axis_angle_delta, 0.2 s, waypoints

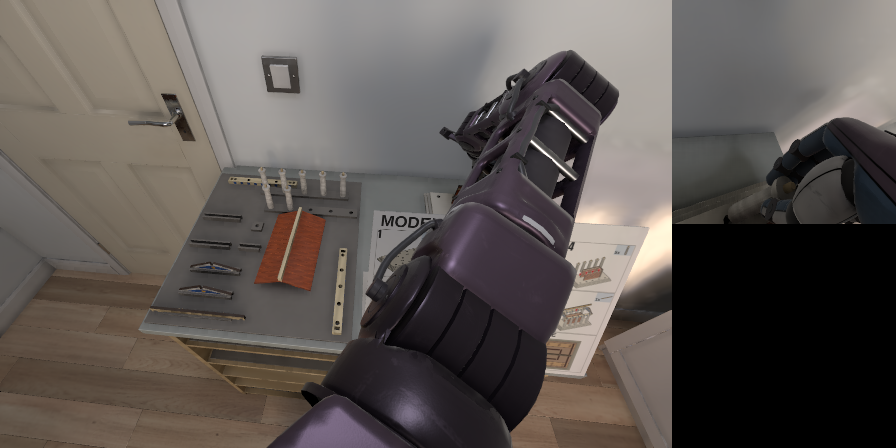R 107 -759 107, -7 -4 -100, -42 -91 6, 10, tips 13 29 104, 20 51 106, 6 52 105, -8 34 53, -18 33 48. Base. Head -56 50. Camera 92 -68 615, 36 -53 -77, -83 -56 0

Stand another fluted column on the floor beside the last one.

position: 0.0 0.2 -0.5; rotation: 0.63 0.56 0.53 0.1; gripper: 0.6; thumb: 0.0 0.2 0.0; index: 0.0 -0.1 0.0; middle: -0.1 0.0 0.0; ring: 0.0 0.0 0.0; little: 0.0 0.0 0.0
head: 0.2 0.0
